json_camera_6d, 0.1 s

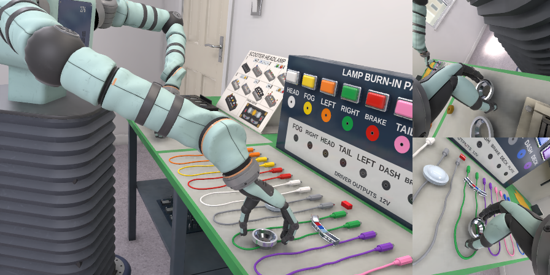R 106 174 647, -7 95 31, 99 10 -9, 60, tips 13 3 104, 18 75 105, 3 76 105. L -150 -22 1185, -7 95 31, 13 -30 95, 60, tips 12 -3 104, 18 -76 105, 4 -76 105. Base. Camera 381, 7 -95 -31
{"right": {"position": [0.106, 0.174, 0.647], "rotation": [0.122, -0.301, 0.946, 0.990, 0.105, -0.095], "gripper": 0.060, "thumb": [0.013, 0.003, 0.104], "index": [0.018, 0.075, 0.105], "middle": [0.003, 0.076, 0.105]}, "left": {"position": [-0.150, -0.022, 1.185], "rotation": [-0.990, -0.106, 0.097, 0.125, -0.302, 0.945], "gripper": 0.060, "thumb": [0.012, -0.003, 0.104], "index": [0.018, -0.076, 0.105], "middle": [0.004, -0.076, 0.105]}, "base": [0.000, 0.000, 0.000]}

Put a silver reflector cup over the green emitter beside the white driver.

{"right": {"position": [0.106, 0.174, 0.647], "rotation": [0.122, -0.301, 0.946, 0.990, 0.105, -0.094], "gripper": 0.053, "thumb": [0.013, 0.009, 0.104], "index": [0.018, 0.069, 0.105], "middle": [0.003, 0.070, 0.105]}, "left": {"position": [-0.150, -0.022, 1.185], "rotation": [-0.989, -0.107, 0.098, 0.126, -0.302, 0.945], "gripper": 0.054, "thumb": [0.012, -0.009, 0.104], "index": [0.018, -0.070, 0.105], "middle": [0.004, -0.070, 0.105]}, "base": [0.000, 0.000, 0.000]}
